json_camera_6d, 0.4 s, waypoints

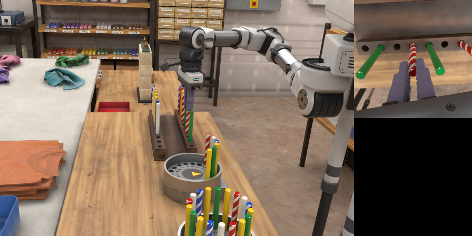R 38 -40 1242, -4 92 38, -30 -38 88, 10. Base. Camera 555, 4 -93 -37
{"arm": {"position": [0.038, -0.040, 1.242], "rotation": [-0.953, 0.079, -0.293, -0.300, -0.376, 0.876], "gripper": 0.010}, "base": [0.000, 0.000, 0.000]}

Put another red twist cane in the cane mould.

{"arm": {"position": [0.044, -0.144, 1.180], "rotation": [-0.952, 0.078, -0.294, -0.302, -0.378, 0.876], "gripper": 0.000}, "base": [0.000, 0.000, 0.000]}
